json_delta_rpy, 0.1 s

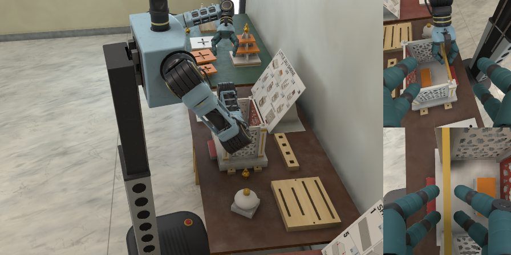R 319 107 178, 9 42 -90, 98 -18 2, 16, tips 19 -16 131, 19 16 130, -19 16 130, -19 -16 131. L 382 277 412, -31 -76 -57, -93 38 0, 69, tips 19 43 131, 19 -43 131, -19 -43 131, -19 43 131. Base. Camera -150 -1196 1198, 19 76 -62, 96 -26 -3

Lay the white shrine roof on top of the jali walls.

{"right": {"position": {"x": -0.3, "y": -1.4, "z": 13.0}, "grip": 0.16}, "left": {"position": {"x": 0.6, "y": 5.9, "z": -9.2}, "rotation": {"roll": 1.6, "pitch": 0.2, "yaw": 1.5}, "grip": 0.40}}
